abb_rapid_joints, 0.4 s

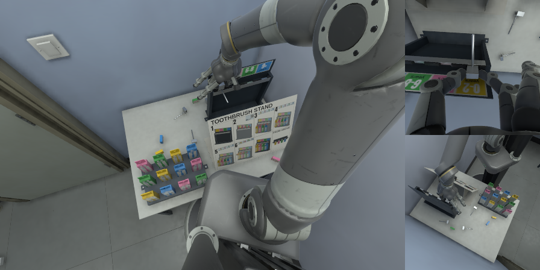R joints -13 16 13 116 -18 41 -102, 541 218 284, 22 9 -97, -53 85 -4, 23, tips 0 -25 176, 30 111 168, 0 21 178, -30 111 168. Torso joints 834. Base. Head 14 64. Camera 0 172 881, 42 10 -90, 24 -97 0
MoveAbsJ [-13.2,15.6,13.0,116.1,-17.7,40.5,-102.1], vmax, fine, tool0;
g_MoveTo 23.4;
Set_thumb [0.0,-25.3,175.6];
Set_index [30.3,110.8,168.1];
Set_middle [0.0,21.5,178.3];
Set_ring [-30.3,110.7,168.2];
Set_torso [833.8];
Set_base [0.0,0.0,0.0];
Set_head [13.9,64.3];

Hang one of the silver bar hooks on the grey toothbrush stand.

MoveAbsJ [-14.5,17.1,12.0,115.5,-19.0,40.4,-98.4], vmax, fine, tool0;
g_MoveTo 8.8;
Set_thumb [0.0,-22.2,174.8];
Set_index [30.3,110.7,168.2];
Set_middle [0.0,15.6,176.2];
Set_base [0.1,0.0,0.0];
